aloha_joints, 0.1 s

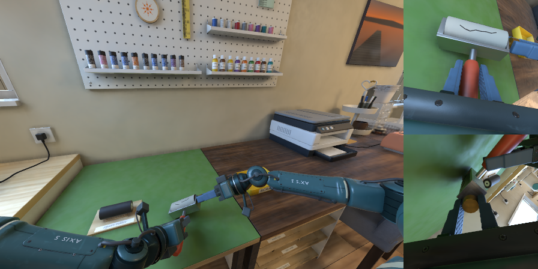R joints 70 67 -84 111 -58 30 -15, 471 -142 845, 32 81 -49, -64 57 53, 25. L joints 92 22 -119 122 9 -53 -46, 432 -61 805, 62 -58 -53, -32 -80 50, 27. Torso joints 268. Base. Camera 118 -28 1235, 89 -28 -36, -30 -95 0
[1.605, 0.383, -2.069, 2.133, 0.152, -0.917, -0.807, 0.25, 1.215, 1.169, -1.460, 1.946, -1.015, 0.531, -0.257, 0.22, 0.268, 0.000, 0.000, 0.000]

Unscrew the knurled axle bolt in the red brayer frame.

[1.603, 0.388, -2.068, 2.137, 0.142, -0.920, -0.804, 0.00, 1.144, 1.165, -1.371, 1.946, -1.073, 0.561, -0.714, 0.00, 0.268, 0.000, 0.000, 0.000]
